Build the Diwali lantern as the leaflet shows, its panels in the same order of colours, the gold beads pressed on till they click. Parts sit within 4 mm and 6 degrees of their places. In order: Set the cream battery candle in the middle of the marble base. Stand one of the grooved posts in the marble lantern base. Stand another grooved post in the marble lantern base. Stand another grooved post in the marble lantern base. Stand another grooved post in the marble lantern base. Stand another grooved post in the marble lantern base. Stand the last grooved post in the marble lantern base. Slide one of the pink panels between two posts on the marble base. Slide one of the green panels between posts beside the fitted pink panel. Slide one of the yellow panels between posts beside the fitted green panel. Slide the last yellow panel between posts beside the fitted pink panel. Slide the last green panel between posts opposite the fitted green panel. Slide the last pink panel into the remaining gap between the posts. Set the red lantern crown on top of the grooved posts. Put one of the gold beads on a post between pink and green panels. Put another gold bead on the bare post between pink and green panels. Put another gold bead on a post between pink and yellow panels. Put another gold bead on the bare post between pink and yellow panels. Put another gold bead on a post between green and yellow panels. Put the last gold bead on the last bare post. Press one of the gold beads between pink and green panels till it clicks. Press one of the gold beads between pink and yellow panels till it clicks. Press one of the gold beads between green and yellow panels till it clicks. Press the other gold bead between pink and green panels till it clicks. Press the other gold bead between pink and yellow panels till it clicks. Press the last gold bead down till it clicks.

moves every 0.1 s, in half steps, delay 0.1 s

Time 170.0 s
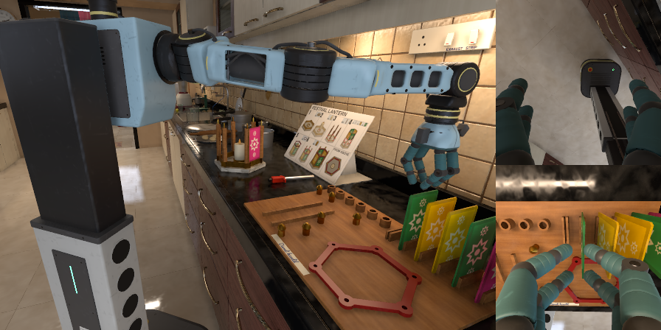C519 R606554392499600501537502407012t519486631i519514631m481514631r481486631e531497379 L384511529500600500595500468112t519566631i519434631m481434631r481566631e314470500

hold
hold
hold
R499518499
R496536499499500499500
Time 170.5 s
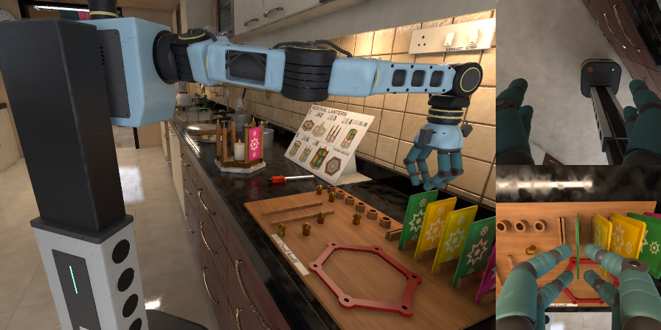C519 R606554391499600500536501407012t519486631i519514631m481514631r481486631e531497380 L384511529500600500595500468112t519566631i519434631m481434631r481566631e314470500

R496546499
R496540499e500518503
R496526499e499514501
R497514497
